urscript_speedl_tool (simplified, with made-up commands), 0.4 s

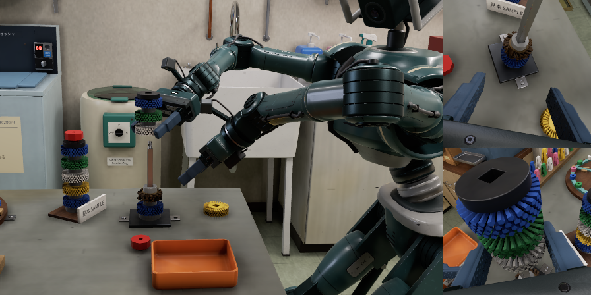R -145 313 1184, -54 42 -73, -80 0 60, 57. L -43 392 1140, -64 72 28, 38 -3 93, 73. Base. Camera 520, 1 28 96, 100 -4 0

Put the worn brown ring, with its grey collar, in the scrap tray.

right: speedl(in_tool([-0.026, 0.121, -0.062, 0.00, 0.00, 0.00]), a=5)
right: rq_move(146)
left: speedl(in_tool([0.011, 0.000, 0.022, 0.00, 0.00, 0.00]), a=5)
left: rq_move(86)
set_base([0.000, 0.000, 0.000])
